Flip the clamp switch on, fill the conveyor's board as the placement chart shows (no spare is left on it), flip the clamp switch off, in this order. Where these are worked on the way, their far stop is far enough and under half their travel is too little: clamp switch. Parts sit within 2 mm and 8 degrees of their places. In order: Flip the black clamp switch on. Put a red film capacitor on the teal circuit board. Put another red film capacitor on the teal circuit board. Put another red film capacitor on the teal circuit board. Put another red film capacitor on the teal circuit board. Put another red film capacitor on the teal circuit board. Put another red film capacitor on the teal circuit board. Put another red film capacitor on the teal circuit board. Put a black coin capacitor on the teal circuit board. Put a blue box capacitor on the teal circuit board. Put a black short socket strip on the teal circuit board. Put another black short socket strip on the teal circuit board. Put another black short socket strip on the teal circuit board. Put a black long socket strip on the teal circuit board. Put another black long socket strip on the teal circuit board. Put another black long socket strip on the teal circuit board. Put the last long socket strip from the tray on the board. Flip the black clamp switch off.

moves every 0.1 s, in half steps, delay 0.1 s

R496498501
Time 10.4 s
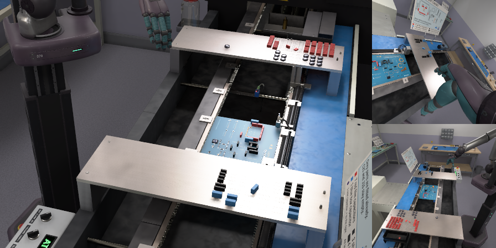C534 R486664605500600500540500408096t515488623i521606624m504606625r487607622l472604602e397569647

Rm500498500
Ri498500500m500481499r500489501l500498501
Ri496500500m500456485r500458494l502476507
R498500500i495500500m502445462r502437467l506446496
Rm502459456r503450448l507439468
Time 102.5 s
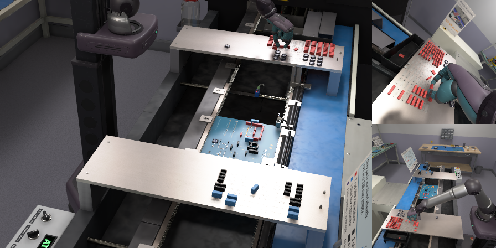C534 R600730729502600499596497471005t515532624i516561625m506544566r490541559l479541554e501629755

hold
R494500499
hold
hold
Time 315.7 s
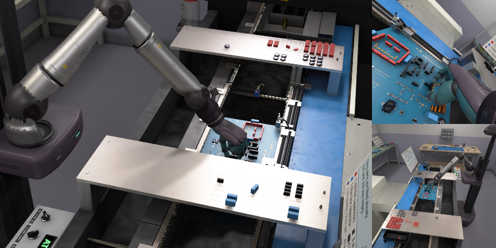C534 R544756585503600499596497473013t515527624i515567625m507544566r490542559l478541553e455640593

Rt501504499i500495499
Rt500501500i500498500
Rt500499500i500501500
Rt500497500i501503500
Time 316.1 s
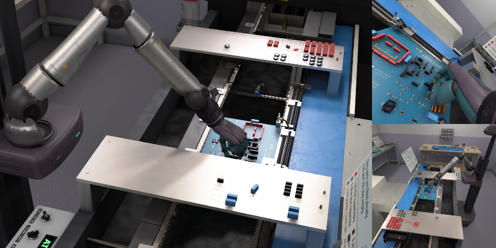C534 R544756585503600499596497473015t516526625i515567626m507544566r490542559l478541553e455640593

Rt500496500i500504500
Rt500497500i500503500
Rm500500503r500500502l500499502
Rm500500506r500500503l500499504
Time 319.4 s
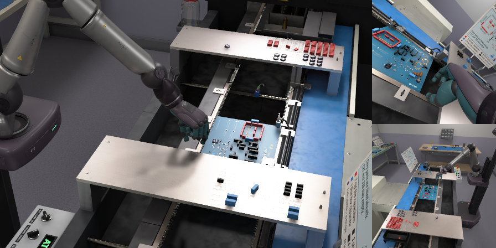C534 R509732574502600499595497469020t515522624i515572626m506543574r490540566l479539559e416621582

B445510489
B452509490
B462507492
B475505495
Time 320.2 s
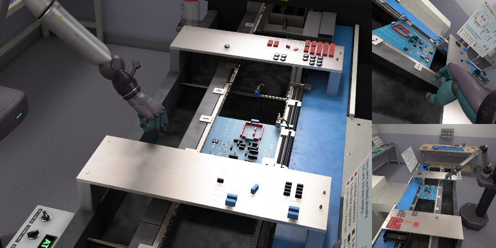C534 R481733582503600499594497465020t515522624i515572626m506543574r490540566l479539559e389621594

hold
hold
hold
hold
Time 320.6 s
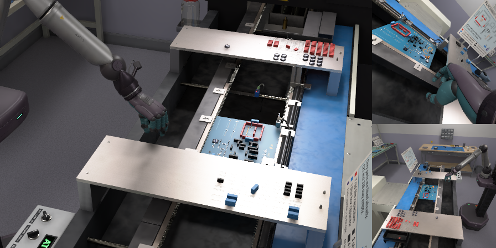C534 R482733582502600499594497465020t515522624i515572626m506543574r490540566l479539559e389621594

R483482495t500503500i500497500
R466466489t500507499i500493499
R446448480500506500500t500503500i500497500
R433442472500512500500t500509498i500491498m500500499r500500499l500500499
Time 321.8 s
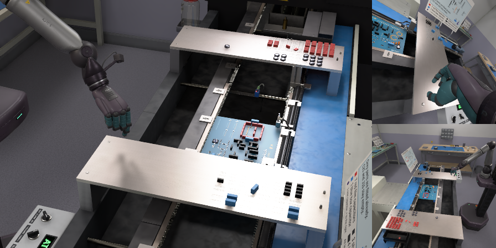C534 R456720565502600499570498428015t515526624i515568625m506543575r490540566l479539560e368612595

R438498439500546500500
R436500439500546502500
R438500439500546502500
R436500439500548502500
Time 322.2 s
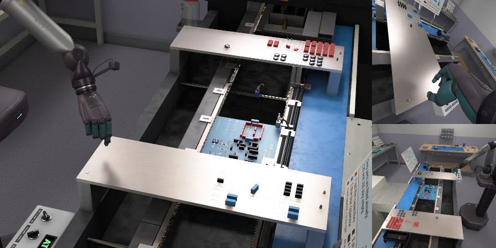C534 R446720554501600499547498412015t515526624i515568625m506543575r490540566l479539560e365611594

R438498439500548500500
R438498439500548500500
R438498439500546500500
R436500439502546500500
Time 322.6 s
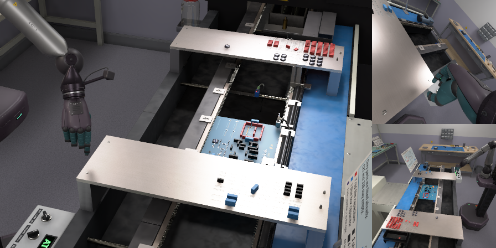C534 R436720544501600499520499402015t515526624i515568625m506543575r490540566l479539560e364611594

R436500439502546500500
R436502439500546502500
R438504439500546502500
R438510441500546502500
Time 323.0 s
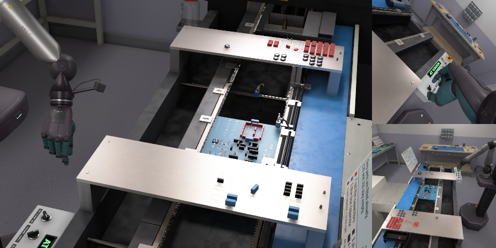C534 R425720533500600499493499400015t515526624i515568625m506543575r490540566l479539560e365611593

R441520442500548500500
R443532448500548500500
R453548457500548500500
R461562468500546500500
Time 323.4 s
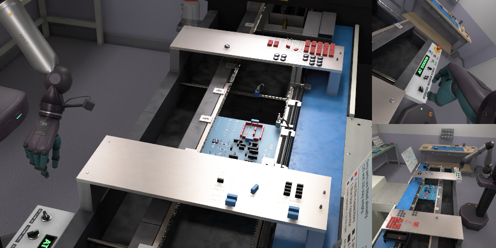C534 R415725523500600500465500406015t515526624i515568625m506543575r490540566l479539560e371612592

R470574476500546500500
R477580483500544500500
R484586488500532500500e588550480
R487588492
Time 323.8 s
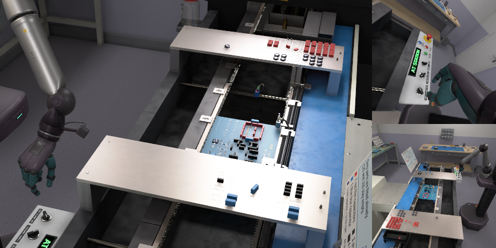C534 R410737519500600500441500419015t515526624i515568625m506543575r490540566l479539560e386619591

R489578496
R494558499
R496534501
hold
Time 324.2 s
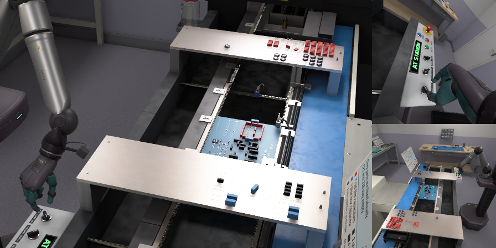C534 R409750519500600500437500422015t515526624i515568625m506543575r490540566l479539560e398627588

hold
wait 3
R500500498
hold
hold
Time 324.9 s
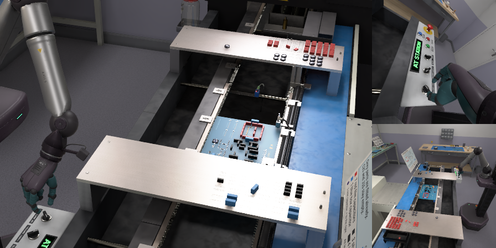C534 R409751519500600500437500422015t515526624i515568625m506543575r490540566l479539560e400628588

hold
R496514501
R494530501
R494538501
R496534499
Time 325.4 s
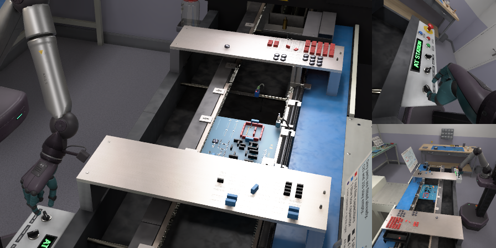C534 R409754519500600500437500422015t515526624i515568625m506543575r490540566l479539560e402630588

R496524499
R498516498
hold
hold
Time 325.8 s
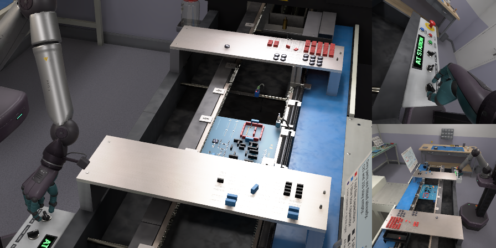C534 R409759519500600500437500422015t515526624i515568625m506543575r490540566l479539560e406634587

R498500500
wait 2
Rt500504500i500496500
hold
Rt500504500i500496500
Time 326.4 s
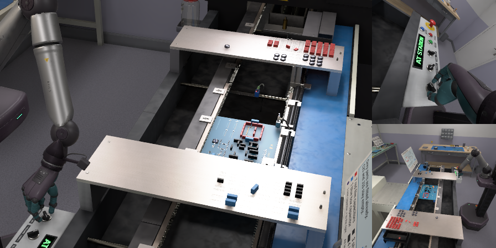C534 R409759519500600500437500422012t515528624i515566625m506543575r490540566l479539560e406634587

R498498500500494500500t500504500i500495500
R498498498500466500500
R498498498500432498500t500503500i500495500
R498500498500408498500t500503500i500495500
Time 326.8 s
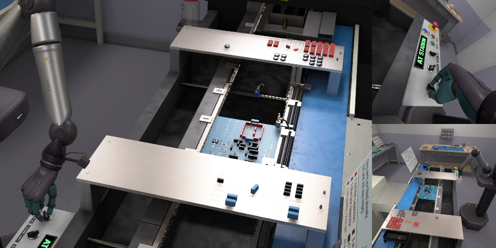C534 R409759519500600500446500416005t515532624i515561625m506543575r490540566l479539560e406633588

R496500501500398500500t500499500i501495500
R496502503500396500500t499501500i500498500
R497500505500396500500t500511496i502490496m500500498r500500498l500500498
R497498505500394500500t500521493i503482492m500500497r500500497l501500497e577626565
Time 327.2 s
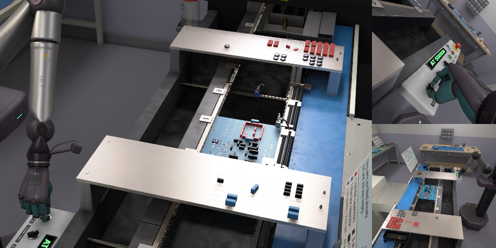C534 R409759518500600500503500400005t516531625i516558626m506543575r490540566l479539560e408637599

R498496502500394500500t501526490i505476489m500500497
R498496500500394498500t500522491m500500497r500500497l501501497e563594462
R498498498500394498500i505477489m500500497r500500497
R496498499500394498500m500500497l500500498
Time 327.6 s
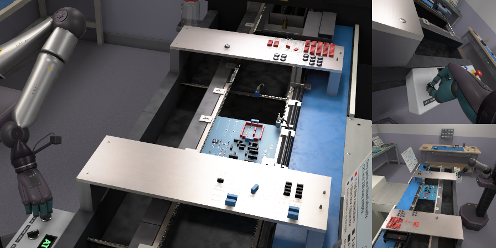C534 R409759519500600501561501421000t515536623i516556625m506544571r490540563l479540556e420656605

R496498499500400498500m500500497r500500497l500500498e526538393
R494498499500430498500t502521492m500500497l500500498
hold
R496498501t498521491m500500497r500501497l500501498
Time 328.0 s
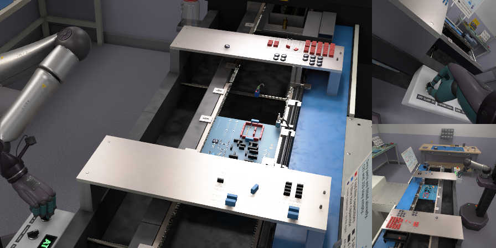C534 R409759519500600500592500461000t519537623i516556625m506544567r491540559l479540554e426664589

R496498501502496500500
Rt496520492m500500497
Rm500501498r499501499l500501499
R498498500t497515494i504481492
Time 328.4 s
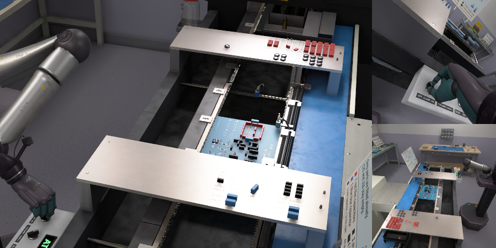C534 R409759519500600500593500464000t519537623i516557625m506544564r491541557l479541552e426664586

Rt499505498i501494498m500500501r500501500
Rt500499500i499501500r501499500l500499501
R499498504500498500500t498497500i497502500
Rt499495500i499504499
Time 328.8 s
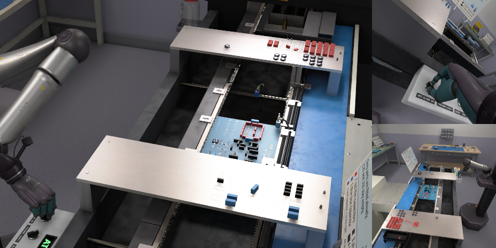C534 R409759519500600500593500464001t520536623i516559626m506544565r491541557l478541552e426664586

Rt497486500i499512499m500500502r500499504l501499503
Rt497489501i499514499l500499503
Rt497492501i499509500m500497505r499500507
Ri500502501m500499507l500500502
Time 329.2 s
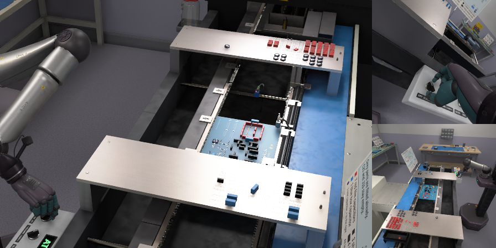C534 R409759519500600500593500464019t517524624i515572625m506544567r491540560l478540555e426664587

Rm500500506
Rt499500500i500498500m500501504r500500502l501500502
hold
R498496498l500500502
R498480498r500500501
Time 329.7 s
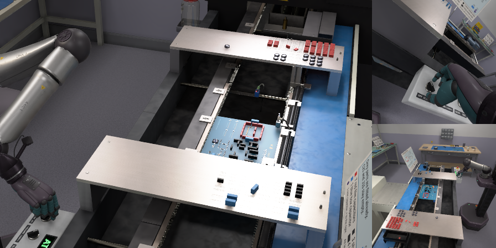C534 R409759519500600500593500464020t515522624i515572625m506543574r490540565l479540557e426664587

R498458498l500500502
R498434500e480456529
R498420500e475450536
R498424500e477454536
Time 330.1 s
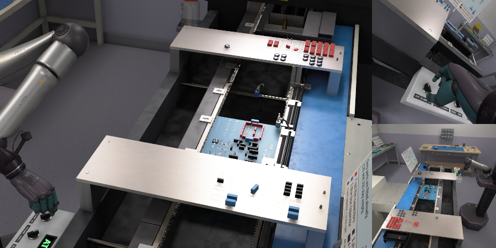C534 R409753519500600500593500464020t515522624i515572625m506543574r490540566l478539559e424660589

R498440500e480464527
R498464500
hold
hold
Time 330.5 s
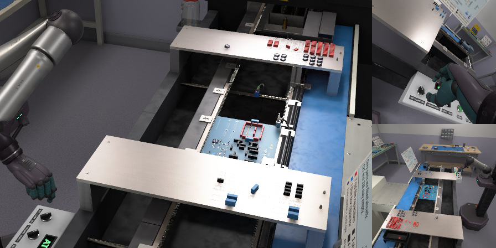C534 R409742519500600500593500464020t515522624i515572625m506543574r490540566l478540559e420653594

R498498498
hold
hold
hold
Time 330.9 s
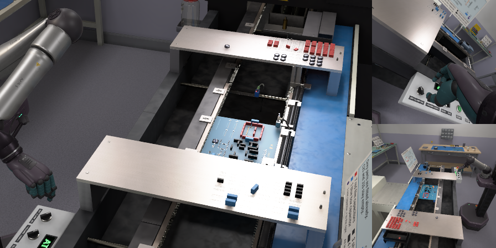C534 R409742519500600500593500464020t515522624i515572625m506543574r490540566l478540559e420653594

hold
hold
hold
hold
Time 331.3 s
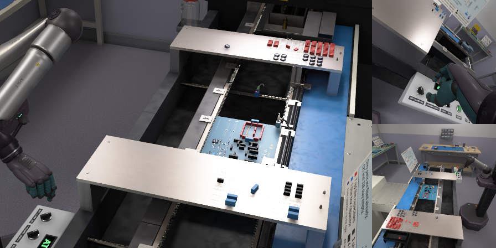C534 R409742519500600500593500464020t515522624i515572625m506543574r490540566l478540559e420653594

done
